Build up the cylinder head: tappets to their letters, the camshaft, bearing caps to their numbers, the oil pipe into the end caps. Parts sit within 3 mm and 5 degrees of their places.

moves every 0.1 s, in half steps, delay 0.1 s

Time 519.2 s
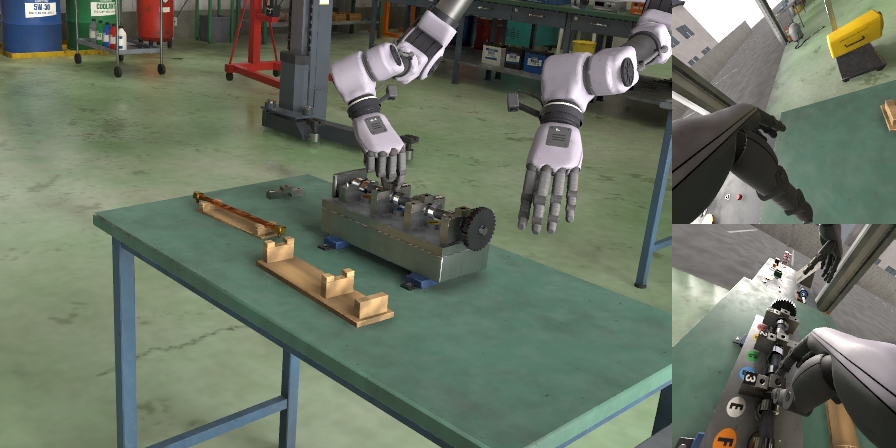C519 R533617648513599511546503411005t515532624i521559625m505544563r488543555l472540551e549566735 L583600563500600500531500595096t515512623i526395624m505394625r484394622l460398603e651528638

R500500500t502509498i499491497
Rt501502499i500498499
R500498500t500499500i500501500
hold
Rt500499500
Ri500501500
Rt500496500i500504500
hold
Rt500498500i500504500m500499503r500499503l500499502
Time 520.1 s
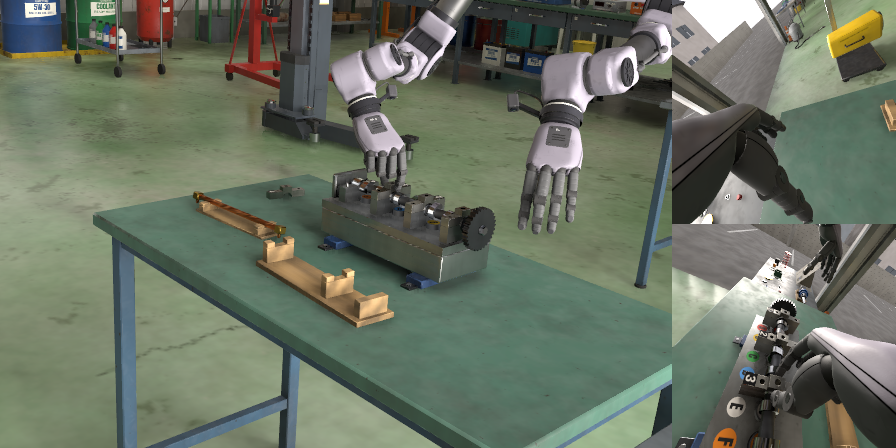C519 R533617648513599511546504411011t514528624i522563626m505544563r488543555l472540551e549566735 L583600563500600500531500595096t515512623i526395624m505394625r484394622l460398603e651528638

R498496500m500499506r500499505l500499504
R494478506500510500500t501497500i501505500m500500507r500499505l501498505
R491462513500520500500t501493500i501507500m500500506r500499505l500499505
R485470523500536500500t501490500i501510500m500500505r500499505l500499504
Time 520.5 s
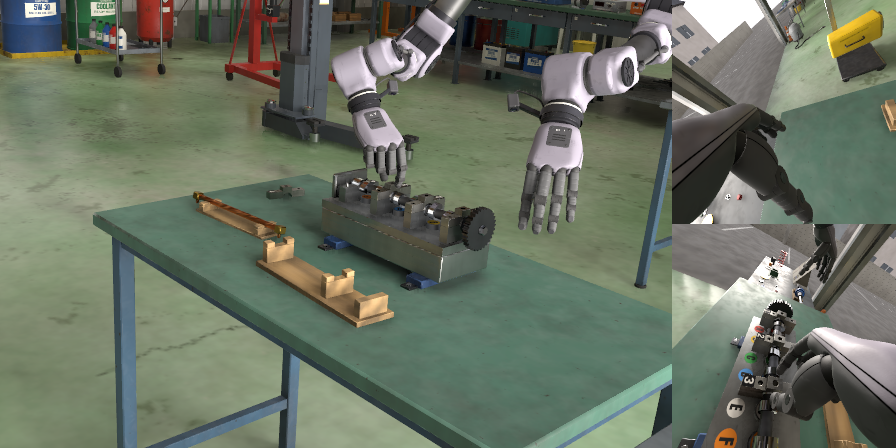C519 R532613648513599510541504409015t515525624i522568626m505544569r488542561l473538556e548565737 L583600563500600500531500595096t515512623i526395624m505394625r484394622l460398603e651528638

R482482529500550500500t500489500i501510500m500500504r500499504l500500503
R480490533500556500500t500492500i501508500r500499503
R478490533500556500500
R478490533500556500500
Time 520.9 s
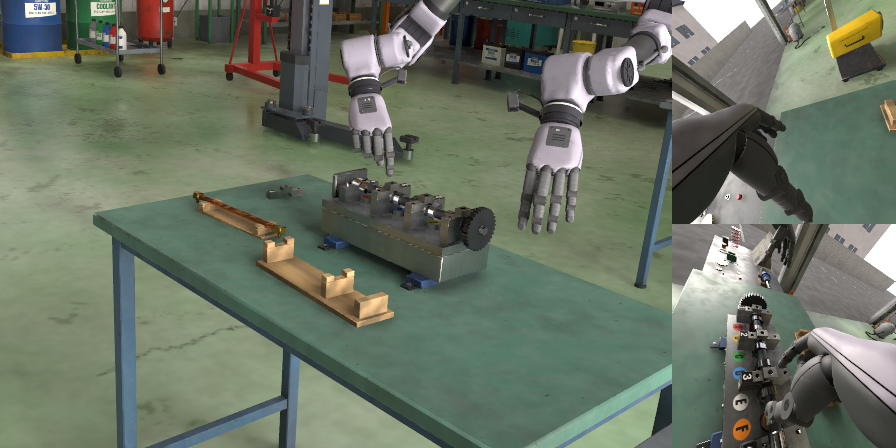C519 R528609655516599505505504400033t515514624i523580626m505544574r489540566l473538559e544561751 L583600563500600500531500595096t515512623i526395624m505394625r484394622l460398603e651528638

R478492533502556500500
R480492531502556500500
R478490531500558500500
R478490533500556500500
